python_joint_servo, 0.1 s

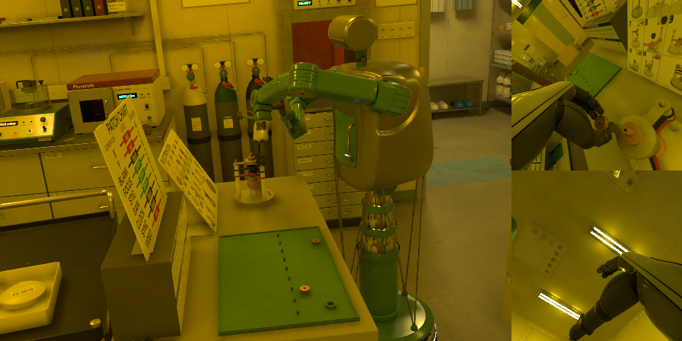R joints 41 70 -81 139 -105 -93 111, 377 -251 347, 93 0 36, -36 0 93, 96, tips 15 -12 123, 21 106 124, 4 106 125. L joints 115 -1 -114 85 97 -102 154, 470 54 168, -1 0 -100, -25 -97 0, 31, tips 15 -24 124, 24 -70 125, 7 -70 125. Torso joints 328. Base. Camera 850 1747 702, -20 -93 -31, -97 23 -8
right.servo_j([0.721, 1.227, -1.421, 2.428, -1.837, -1.621, 1.943])
right.gripper.move(0.096)
right.move_thumb(0.015, -0.012, 0.123)
right.move_index(0.021, 0.106, 0.124)
right.move_middle(0.004, 0.106, 0.125)
left.servo_j([2.015, -0.024, -1.998, 1.480, 1.692, -1.781, 2.692])
left.gripper.move(0.031)
left.move_thumb(0.015, -0.024, 0.124)
left.move_index(0.024, -0.070, 0.125)
left.move_middle(0.007, -0.070, 0.125)
torso.move(0.328)
base.move(0.000, 0.000, 0.000)

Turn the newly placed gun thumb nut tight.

left.servo_j([2.015, -0.024, -1.998, 1.482, 1.690, -1.780, 2.690])
left.gripper.move(0.026)
left.move_thumb(0.015, -0.028, 0.124)
left.move_index(0.024, -0.067, 0.125)
left.move_middle(0.007, -0.066, 0.125)
